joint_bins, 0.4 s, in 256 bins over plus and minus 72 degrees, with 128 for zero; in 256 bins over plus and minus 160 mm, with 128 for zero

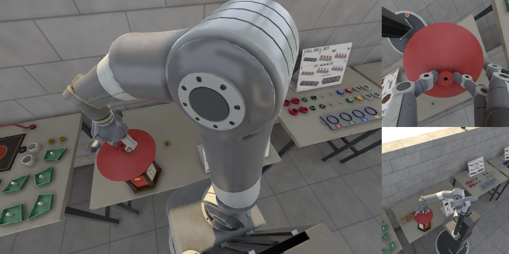R joints -39 6 3 118 -16 62 -27, 388 298 1125, 3 5 -100, 62 78 5, 30, tips 0 -28 175, 30 95 176, 0 26 177, -30 95 176. Torso joints 821. Base. Camera 9 133 1681, 55 -19 -81, -33 -95 0

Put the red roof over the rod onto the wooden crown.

128 133 128 133 131 116 132 26 128 128 128 128 128 128 128 128 128 128 128 128 128 128 128 128
